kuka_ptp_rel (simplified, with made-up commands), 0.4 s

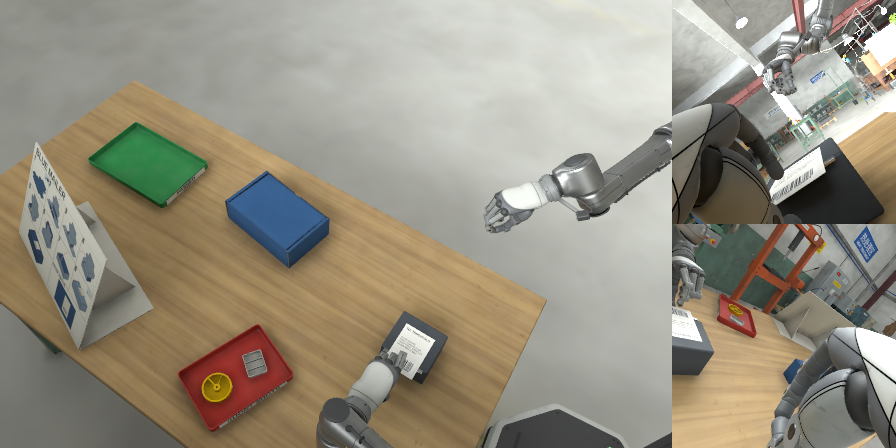R joints 23 73 -59 127 9 -25 55, 534 -218 1003, 27 22 -94, 72 60 34, 0, tips 18 43 122, 20 56 123, 7 47 74, -11 45 65. L joints 37 35 -35 57 131 -79 -100, 598 161 876, -6 -67 -74, 7 74 -67, 21, tips 16 -25 122, 17 -77 123, 7 -47 80, -11 -43 72. Torso joints 853. Base. Camera 535 648 2052, 26 -53 -81, -88 -48 4

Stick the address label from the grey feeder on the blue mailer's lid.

R: GRIP(0.1)
L: PTP_REL {A1 -0.59, A2 -0.15, A3 -0.14, A4 2.21, A5 -0.37, A6 1.85, A7 0.90}
L: GRIP(20.2)
